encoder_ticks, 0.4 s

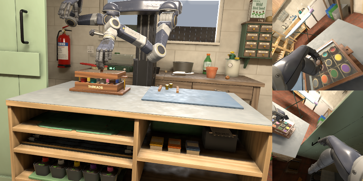R joints 79 94 -47 113 89 -97 34, 405 -311 1279, 0 0 -100, 100 0 0, 96, tips 15 -12 123, 21 106 124, 4 106 125, -13 107 122, -28 104 102. L joints -4 49 -38 73 0 -88 48, 608 22 1021, 1 1 -100, -98 -19 -2, 15, tips 15 -30 124, 24 -61 125, 6 -61 125, -10 -43 56, -22 -41 51. Torso joints 687. Base. Camera 1576 576 1115, -92 -35 -18, -36 93 5
2946,3116,1513,3334,3065,939,2435,96,15,-12,123,21,106,124,4,106,125,-13,107,122,-28,104,102,2002,2604,1621,2878,2044,1048,2597,15,15,-30,124,24,-61,125,6,-61,125,-10,-43,56,-22,-41,51,687,0,0,2048

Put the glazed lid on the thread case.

2946,3116,1513,3334,3065,939,2435,96,15,-12,123,21,106,124,4,106,125,-13,107,122,-28,104,102,2004,2590,1617,2874,2037,1063,2601,1,16,-46,119,22,-54,123,6,-53,121,-10,-43,56,-21,-41,51,687,0,0,2048
